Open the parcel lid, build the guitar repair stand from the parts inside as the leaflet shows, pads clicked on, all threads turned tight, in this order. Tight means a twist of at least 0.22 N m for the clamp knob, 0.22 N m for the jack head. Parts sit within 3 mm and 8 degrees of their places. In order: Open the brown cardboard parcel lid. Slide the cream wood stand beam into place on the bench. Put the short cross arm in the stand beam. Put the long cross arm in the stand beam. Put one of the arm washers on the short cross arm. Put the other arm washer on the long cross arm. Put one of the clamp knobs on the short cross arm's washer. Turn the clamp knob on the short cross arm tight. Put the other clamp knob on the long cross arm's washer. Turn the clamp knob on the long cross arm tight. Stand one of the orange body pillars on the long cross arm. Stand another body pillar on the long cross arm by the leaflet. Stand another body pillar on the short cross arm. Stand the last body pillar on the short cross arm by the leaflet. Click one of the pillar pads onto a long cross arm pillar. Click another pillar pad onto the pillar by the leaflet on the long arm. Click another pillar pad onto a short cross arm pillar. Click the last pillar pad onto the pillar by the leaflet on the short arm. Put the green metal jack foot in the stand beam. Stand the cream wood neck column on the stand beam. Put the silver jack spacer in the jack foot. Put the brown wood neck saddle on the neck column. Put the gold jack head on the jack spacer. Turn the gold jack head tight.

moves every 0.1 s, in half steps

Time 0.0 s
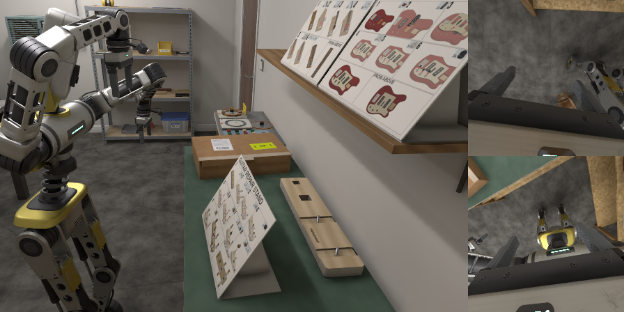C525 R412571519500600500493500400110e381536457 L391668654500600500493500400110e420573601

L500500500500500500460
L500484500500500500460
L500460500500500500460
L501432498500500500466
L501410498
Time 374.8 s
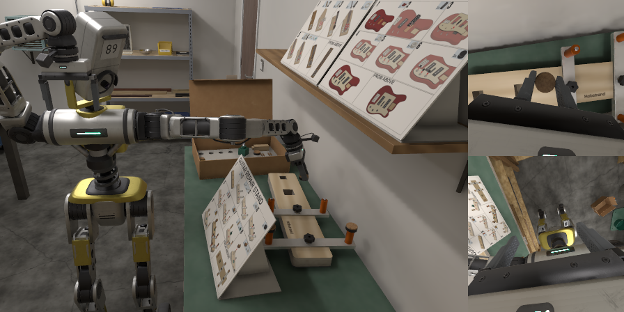C525 R393571469500600500401500487110e326536487 L578657541540591489474500403037e502593500

hold
hold
hold
hold
L516496480
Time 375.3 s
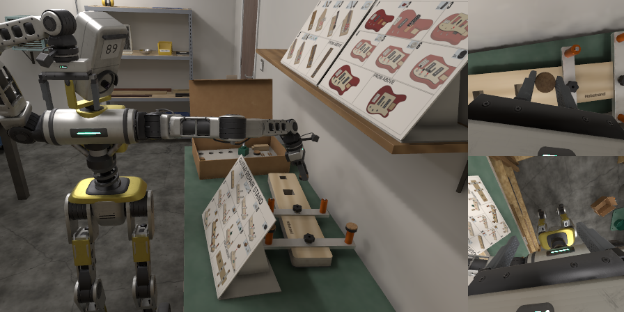C525 R393571469500600500401500487110e326536487 L578657541541591489474499403037e502593501

L534492458500498500500
L549490439500496500500
L556490428500496500500
L560502426501496497500
L554520436501496497500
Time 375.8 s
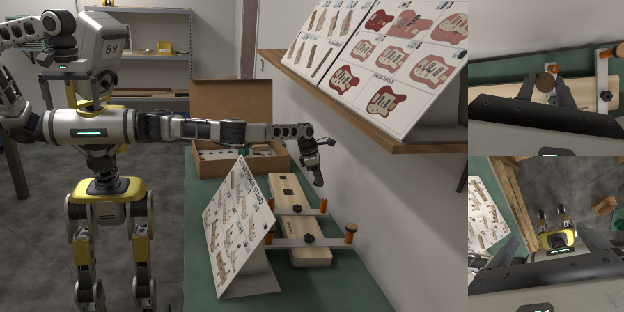C525 R393571468500600500401500487110e326536487 L591656525541591490477500403037e503597501

L534538458
L514542483
L503528496
hold
hold
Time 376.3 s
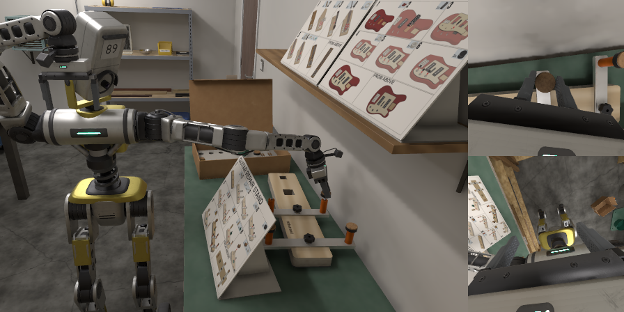C525 R393571469500600500401500487110e326536487 L596663519542590491478500402037e505603503

hold
L500502500
L500508500
L500512500
L500510500
L500510500
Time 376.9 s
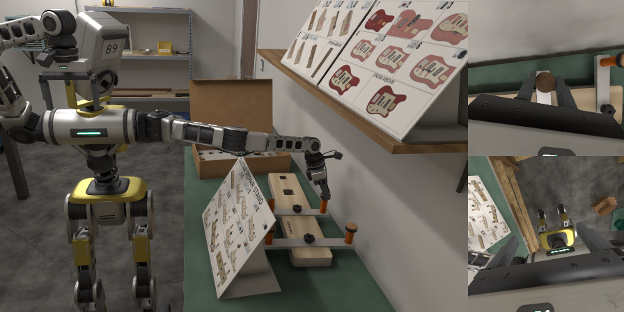C525 R393571469500600500401500487110e326536487 L596666519542591491478500402037e505604504

L500508500
L499506498
L499504498
L500502500
hold
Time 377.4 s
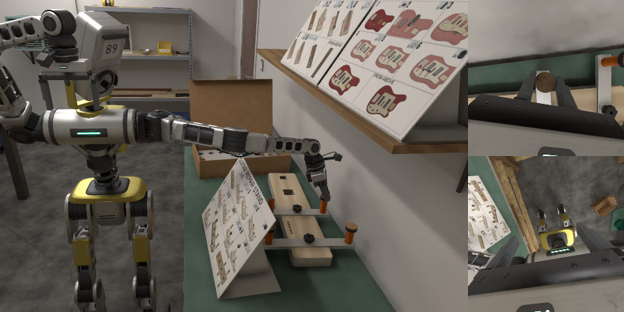C525 R393571469500600500401500487110e326536487 L596667519542590491478500402037e505604504

L501502502
L501502502
L498502501
hold
L500504500
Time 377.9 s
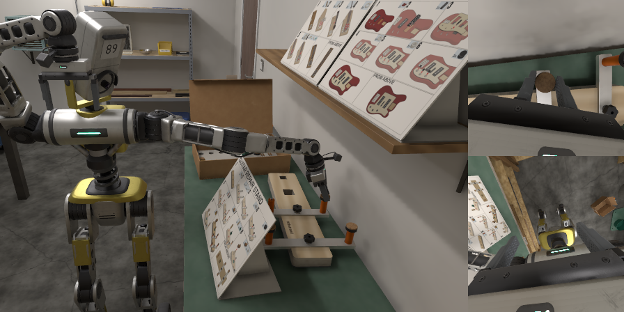C525 R393571469500600500401500487110e326536487 L595667519542590491478500402037e505604504

L502506499
L500508500
L500508500
hold
hold
hold
